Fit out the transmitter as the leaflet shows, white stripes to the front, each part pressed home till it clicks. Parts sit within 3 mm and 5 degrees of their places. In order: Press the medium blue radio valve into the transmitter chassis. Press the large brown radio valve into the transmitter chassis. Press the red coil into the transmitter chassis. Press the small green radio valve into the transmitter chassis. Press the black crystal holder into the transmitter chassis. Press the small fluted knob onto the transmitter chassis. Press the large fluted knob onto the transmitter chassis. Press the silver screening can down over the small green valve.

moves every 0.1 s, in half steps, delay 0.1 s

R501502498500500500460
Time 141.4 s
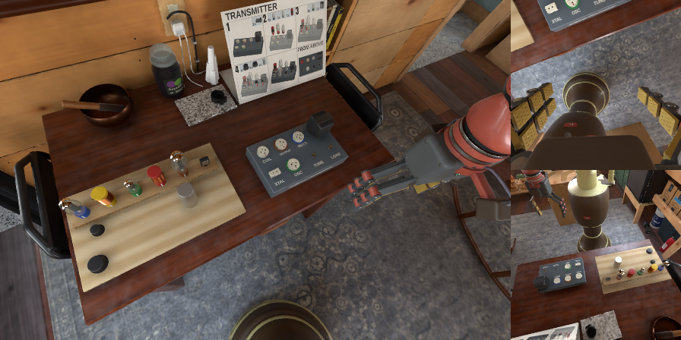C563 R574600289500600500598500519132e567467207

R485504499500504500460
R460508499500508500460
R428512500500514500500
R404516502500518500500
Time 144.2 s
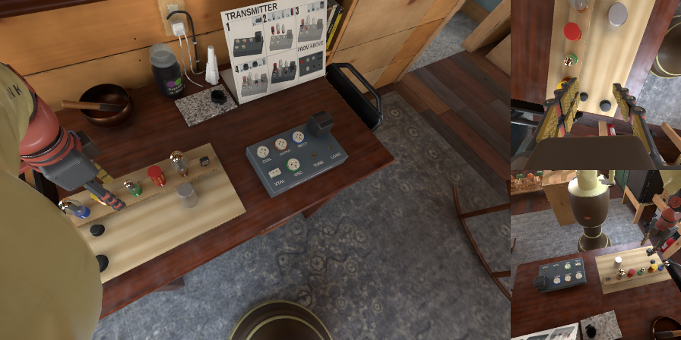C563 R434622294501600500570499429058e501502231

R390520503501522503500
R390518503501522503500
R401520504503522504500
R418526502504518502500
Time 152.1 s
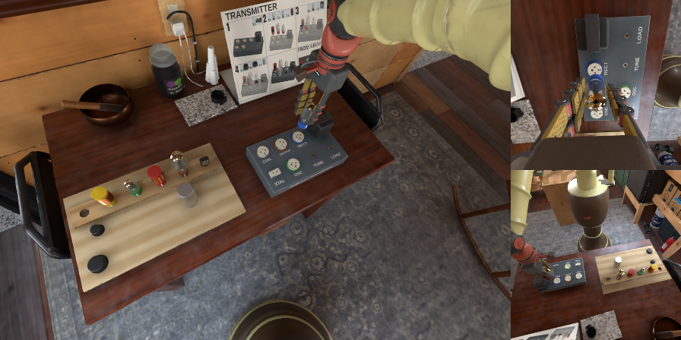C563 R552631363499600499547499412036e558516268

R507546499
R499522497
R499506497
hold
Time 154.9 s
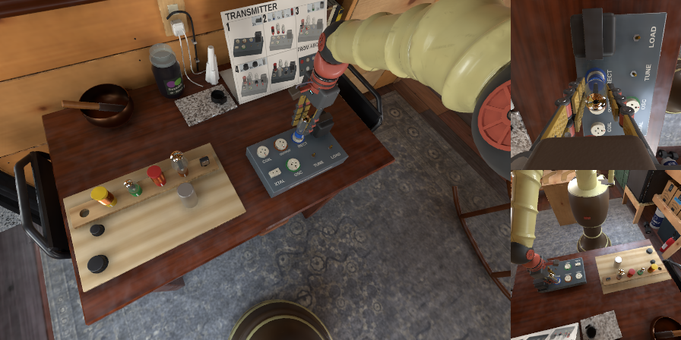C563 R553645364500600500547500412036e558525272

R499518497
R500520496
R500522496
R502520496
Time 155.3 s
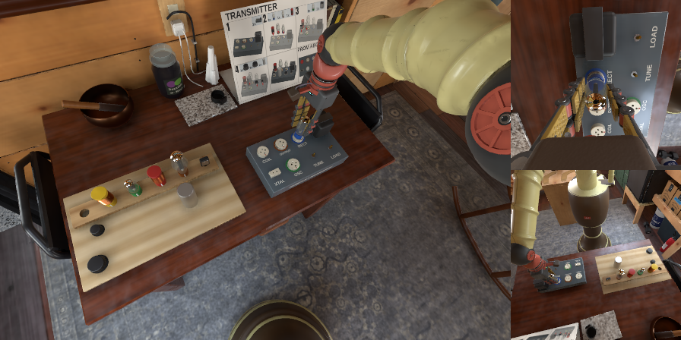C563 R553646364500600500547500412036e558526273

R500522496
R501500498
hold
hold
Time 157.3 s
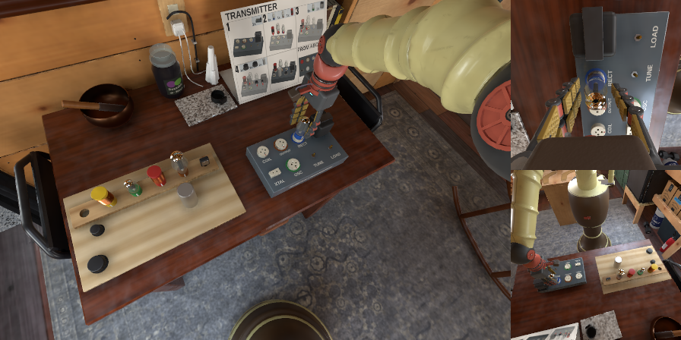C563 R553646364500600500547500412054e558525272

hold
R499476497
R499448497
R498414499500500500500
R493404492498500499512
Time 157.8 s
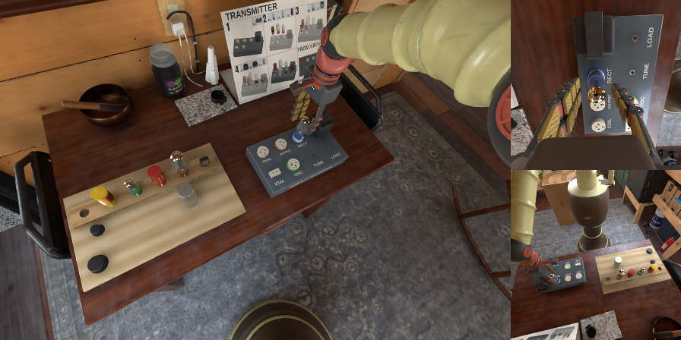C563 R552639364500600501547501412054e558522271

R463416485
R429442472
R402476462
R395492458
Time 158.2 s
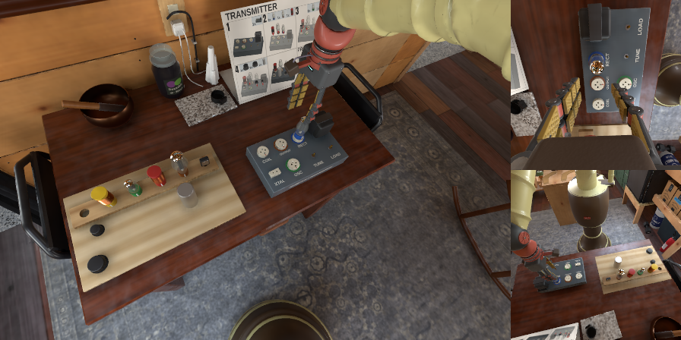C563 R546625361500600500547500412054e555512265

R395502458
R397502459
R398502458
R398502458
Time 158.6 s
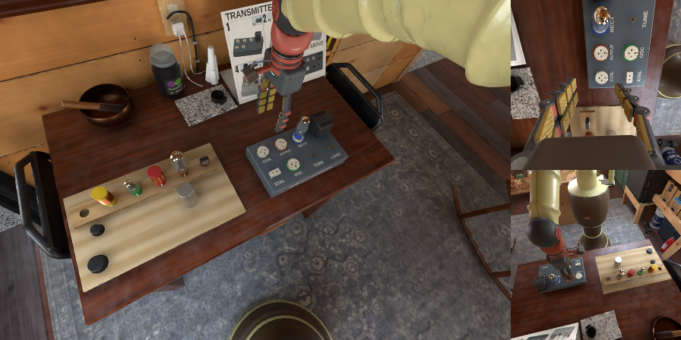C563 R522624352501600500547500412066e545508261

R397500459
R399502460
R400504459
R400502459
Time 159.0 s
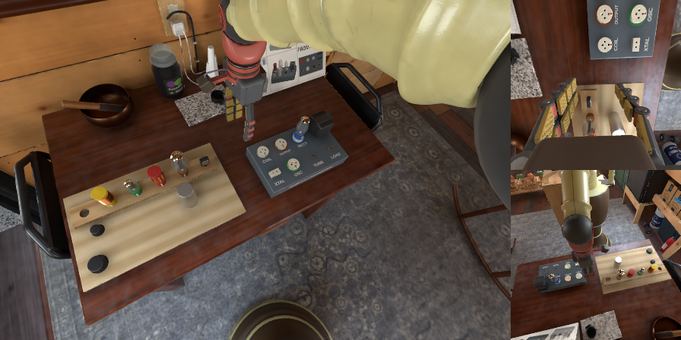C563 R500624344501600500547500412066e534507257

R397502459
R397502459
R399502460
R401502461
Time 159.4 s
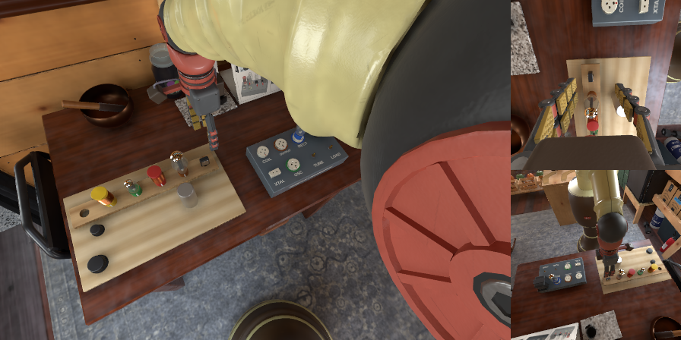C563 R479625336501600500547499412066e524508253

R413508463
R428518469
R454524480
R476526490
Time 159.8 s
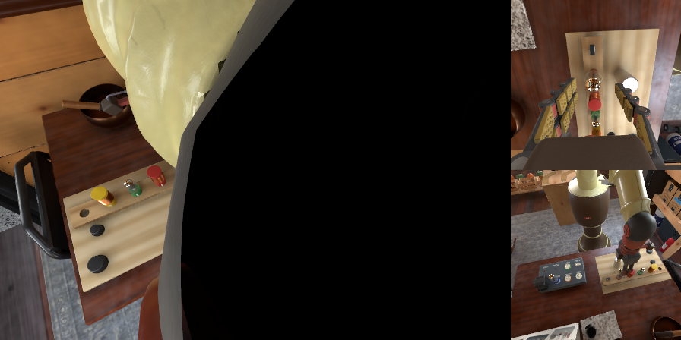C563 R462627329501600500547499412066e514511250

R494518495501502503500
R502508496
hold
hold
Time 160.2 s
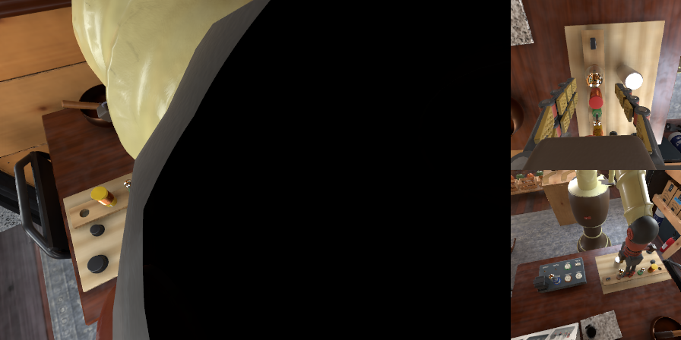C563 R460630328500600500547500412066e512513250

hold
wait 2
R504500500
R505500498
hold
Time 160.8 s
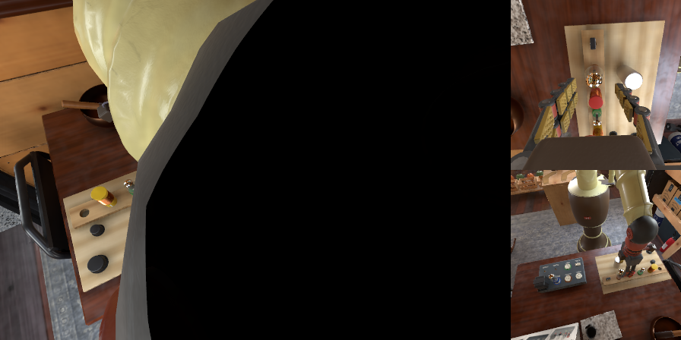C563 R460630328500600500547500412066e512513250

hold
hold
R501520503
R500544504
R501572503
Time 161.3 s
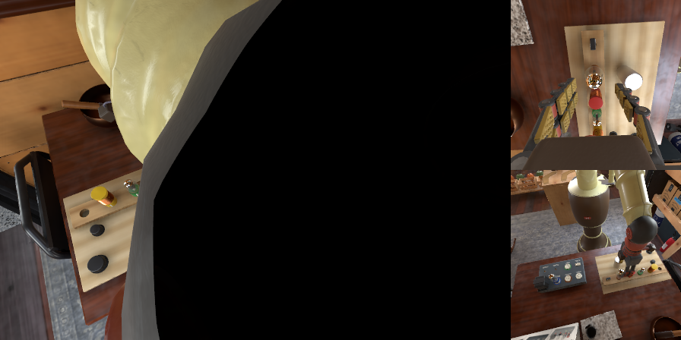C563 R460631329500600500547500412066e512513251

R502580501
R504576497
R504562497
R501540498
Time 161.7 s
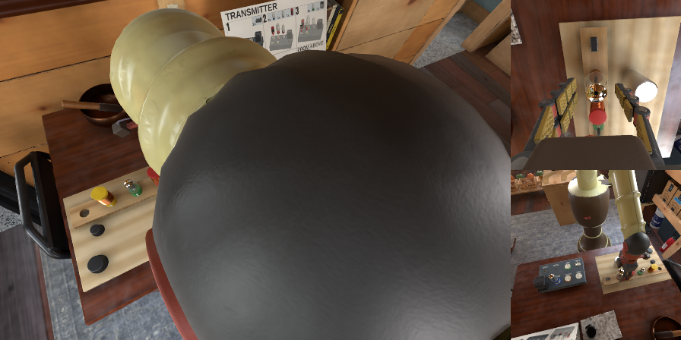C563 R460646329500600499547500412066e510522254

R502526496
R501510498
hold
R503500499
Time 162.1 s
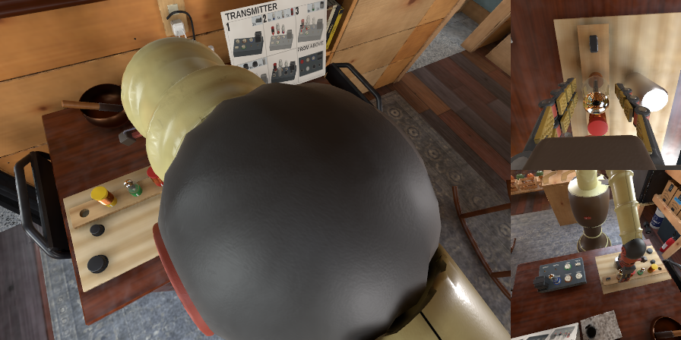C563 R460652329500600500547500412066e509526256

R503500499500500500460
R503500499500500500460
R501500498500500500460
hold
R504500497500500500460
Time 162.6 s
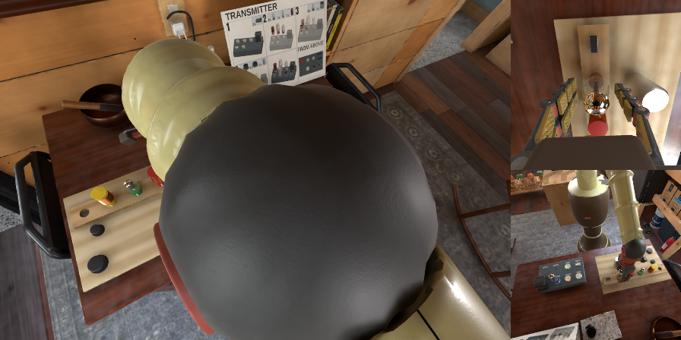C563 R460652329500600500547500412062e509526256

R504500497500500500460
R503500499500500500460
R501500498500500500490
R501500498500500500490
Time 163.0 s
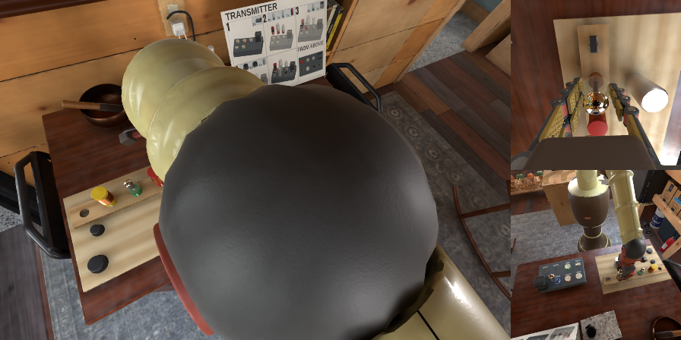C563 R460652329500600500547500412045e509526256

R504500497500500500490
hold
hold
R501500498
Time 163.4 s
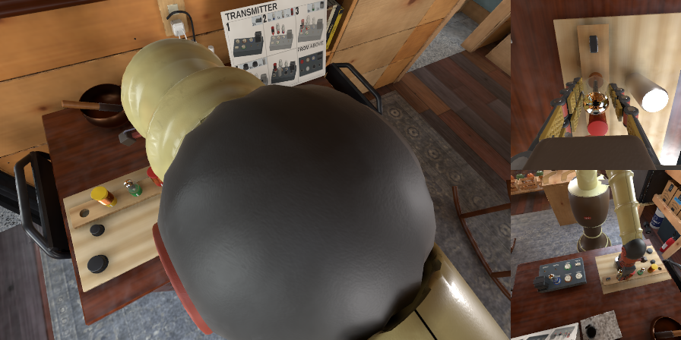C563 R460652329500600500547500412045e509526256

hold
hold
hold
R503474499
R505446498502500501500
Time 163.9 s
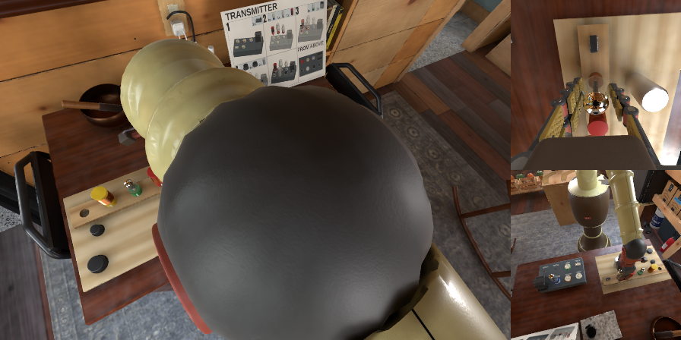C563 R460652329500600500547500412045e509526256

R514416503
R531410505
R560430518
R589460529
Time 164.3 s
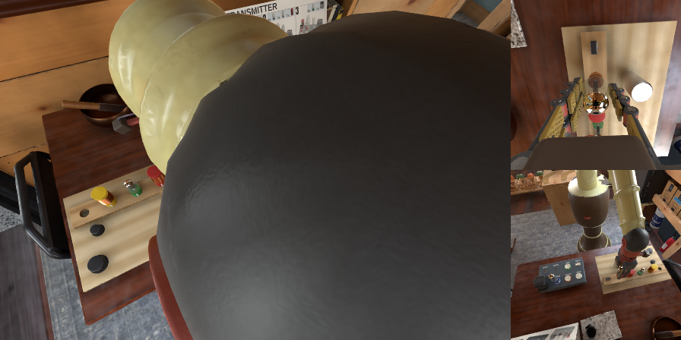C563 R462638330500600501547501412045e512517253

R609488533
R610494535
R609498533
R609496533
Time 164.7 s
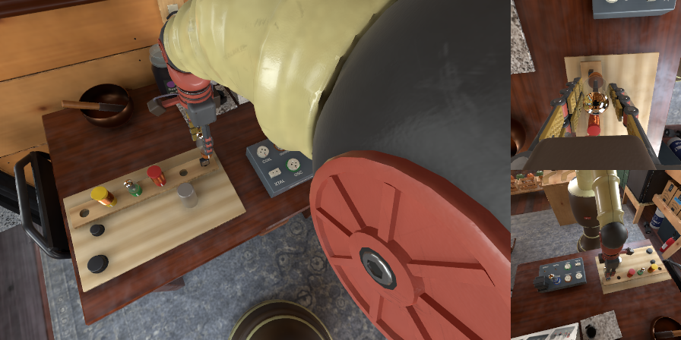C563 R482633337499600500547500412045e523511255

R609496533
R609496533
R609498533
R609498533
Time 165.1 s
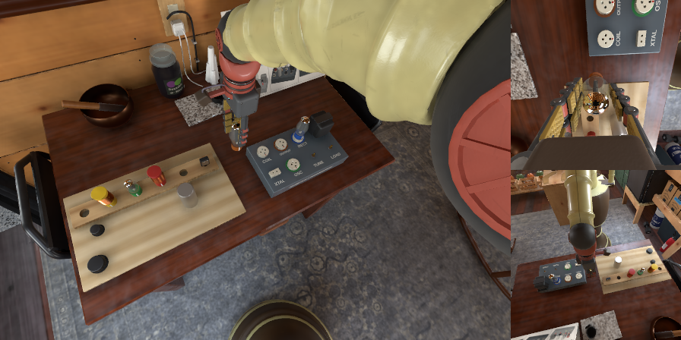C563 R503632344500600500547500412045e534510258

R608498534
R607500534
R596506528
R580512524
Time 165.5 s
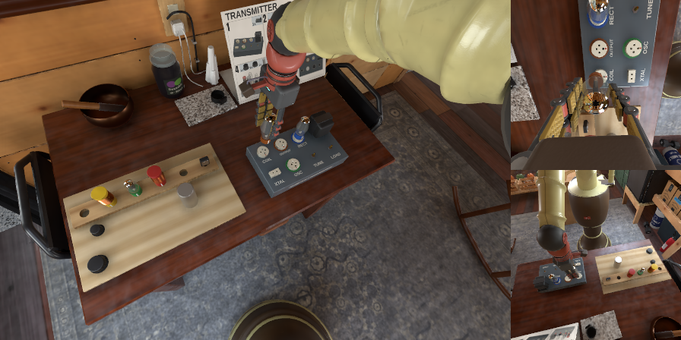C563 R525632352500600500547500412045e545511262

R553522515
R529526509
R511518501
hold
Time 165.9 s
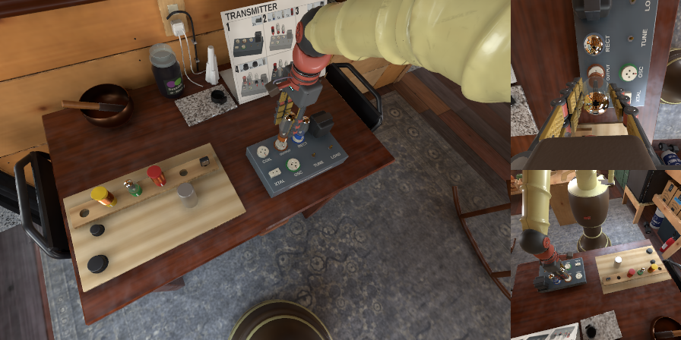C563 R537636356500600500547500412045e551514265

hold
hold
hold
hold
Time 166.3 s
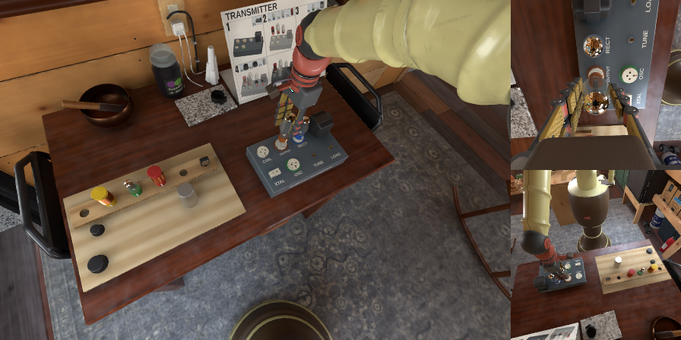C563 R537636356500600501547500412045e551514265

hold
R501502498
hold
hold
hold
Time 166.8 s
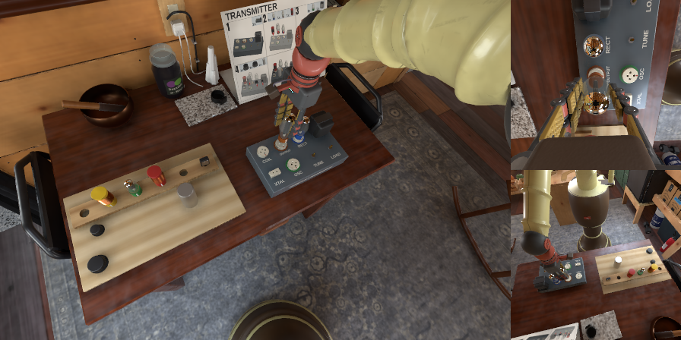C563 R537637356500600500547500412045e551515265

hold
R500504496
R500508496
R500512496
R501512498
R501512498
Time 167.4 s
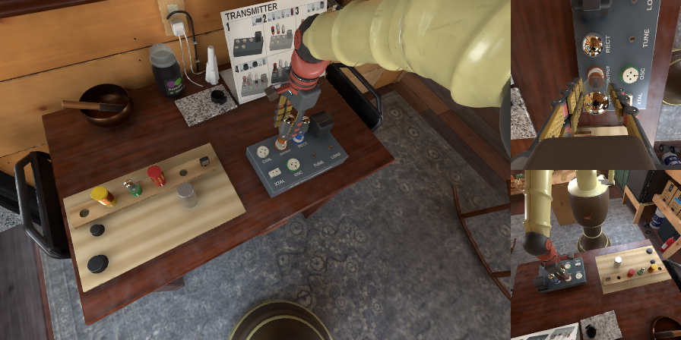C563 R537638355500600500547500412045e550515265

R503512499
R503512499
R502512496
R501512498
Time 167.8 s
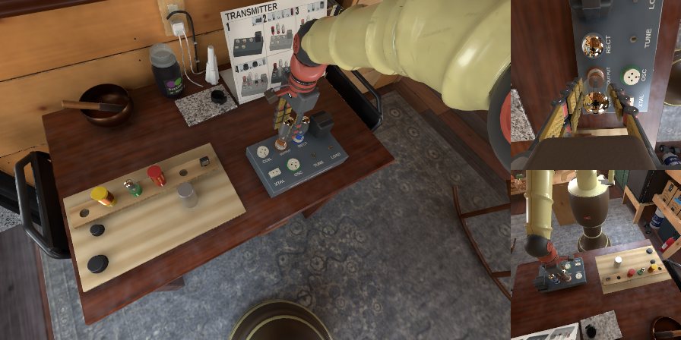C563 R537641356500600500547500412045e550517266

R501514498
R501516498
R501516498
R501518498
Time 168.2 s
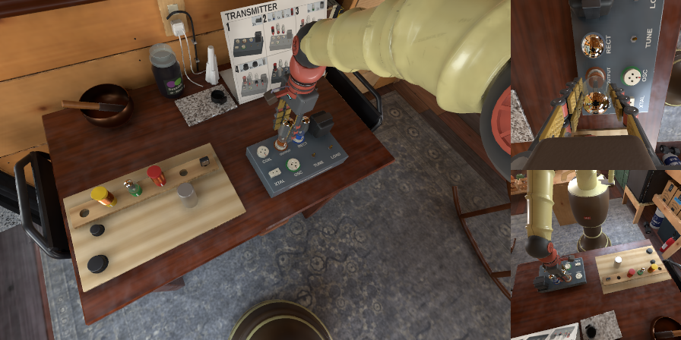C563 R537642356500600500547500412045e550518267

R501520498
R501520498
R501500498500500500500
hold
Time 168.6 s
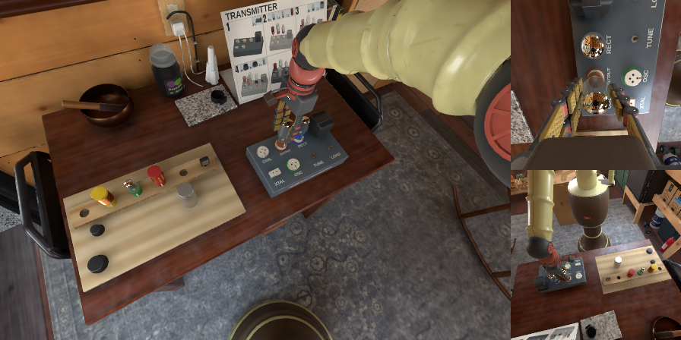C563 R537643356500600500547500412045e550519267

hold
R502500496502500501500
hold
hold
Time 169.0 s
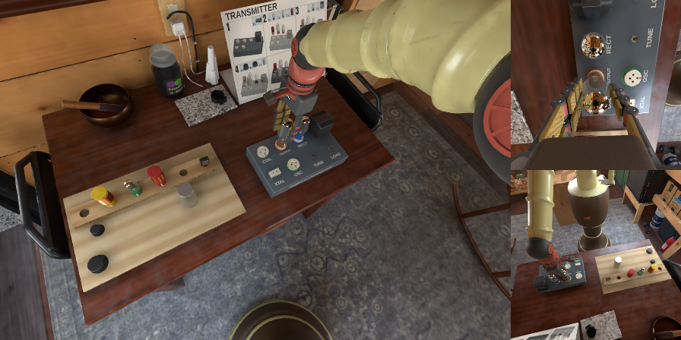C563 R537643356501600500547500412045e550519267

hold
R501498498
hold
hold
R501498498502500501517
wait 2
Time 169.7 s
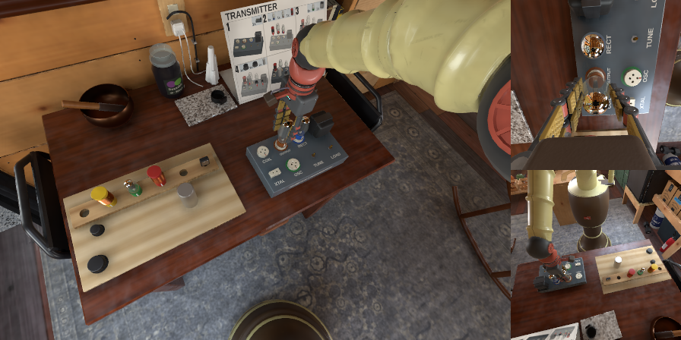C563 R537643356500600500547500412045e550518267

hold
hold
hold
hold
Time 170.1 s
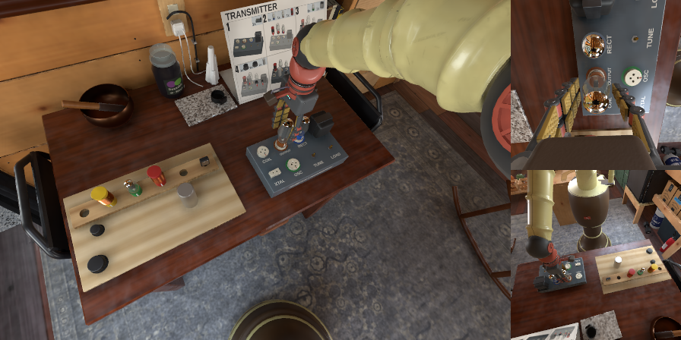C563 R537642356500600501547500412061e550518267

R502502496
hold
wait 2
R501474498
R501444498
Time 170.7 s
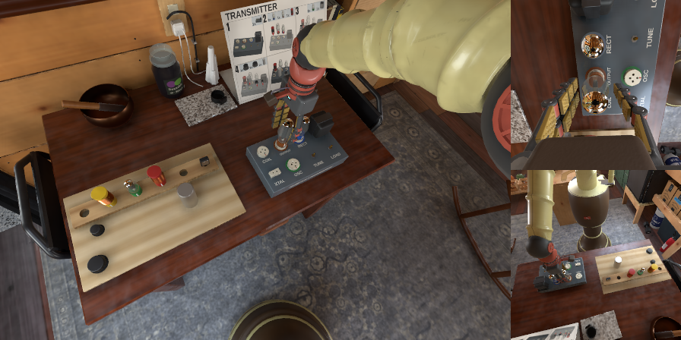C563 R537642355500600500547500412062e550518267

R501410498
R497398494499500502494
R471408487
R440434477
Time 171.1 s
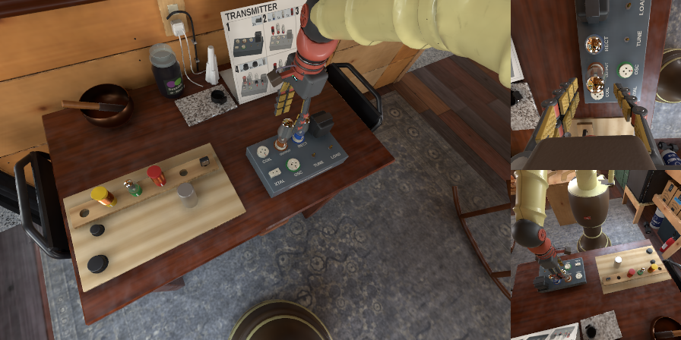C563 R537627355500600501547501412062e551509262

R411476467498500499504
R396504461
R392522457
R394524458
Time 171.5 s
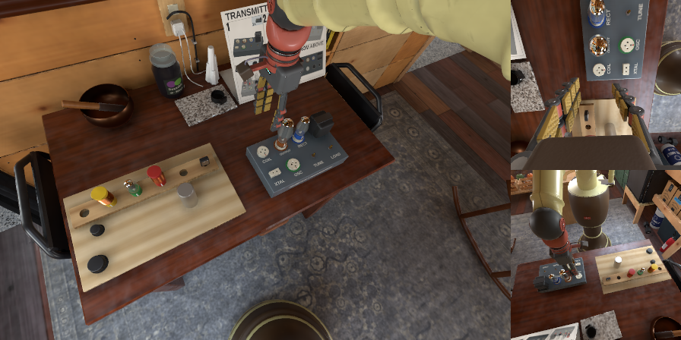C563 R518620348500600500546500411056e544504257

R395522458
R397520459
R395520458
R395522458
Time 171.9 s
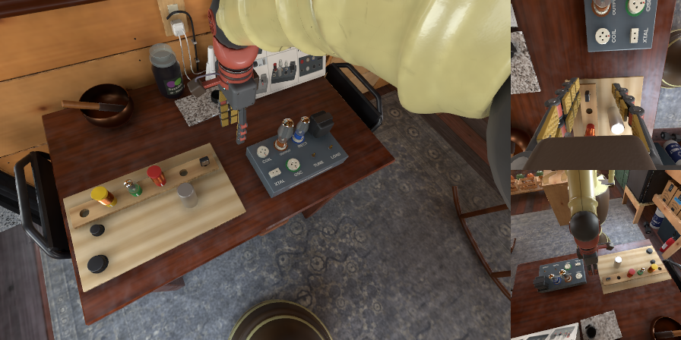C563 R496624340500600500546500411056e533505254

R395522458500498500500
R395522458
R395522458
R395522458
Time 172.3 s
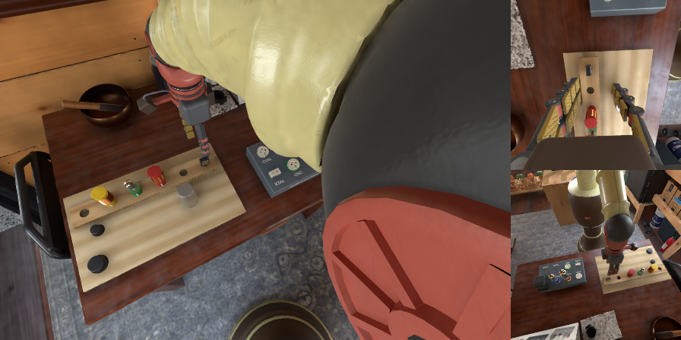C563 R474629332501600500547500412056e521509251

R394522460
R399522460
R412528465
R429530472
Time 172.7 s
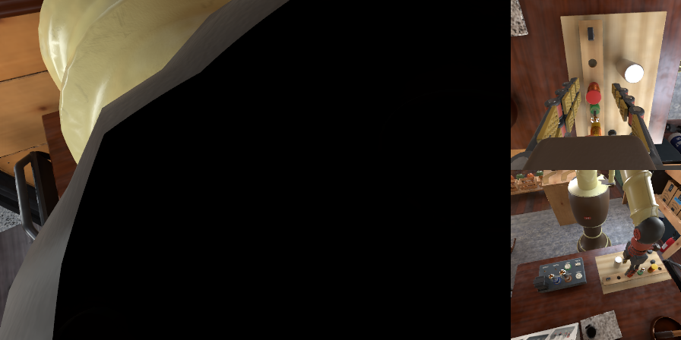C563 R453633324501600500547500412056e509514249

R454532480
R476530490
R494520495
R499508497
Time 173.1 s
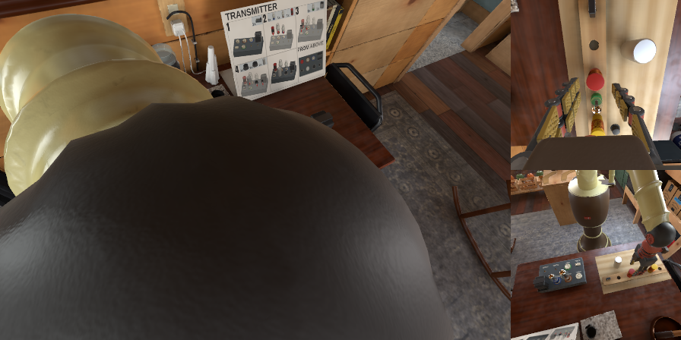C563 R444640320501600500547500412056e503520248

hold
R504500497
hold
hold
hold
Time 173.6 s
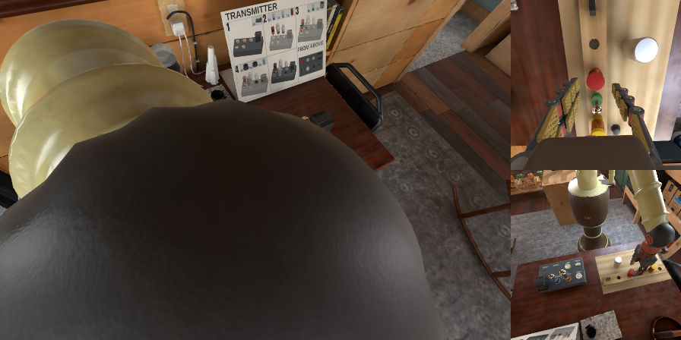C563 R444640320500600500547500412056e502521248

R504498497
hold
hold
hold
R503516499
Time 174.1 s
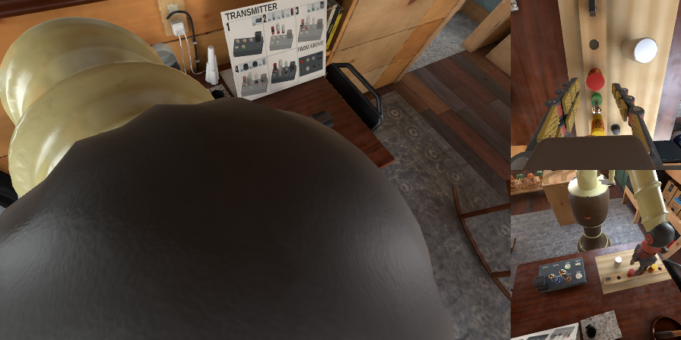C563 R444640320500600500547500412056e502520248

R503532499
R504552497
R503558499
R504556497
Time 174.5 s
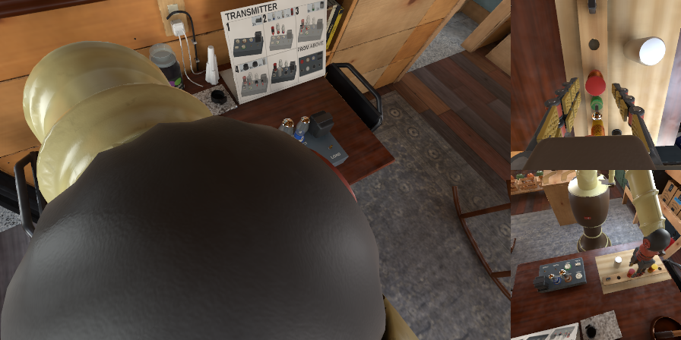C563 R444647320500600500547500412056e502524250

R503544499
R503530499
R501518498
R502510496
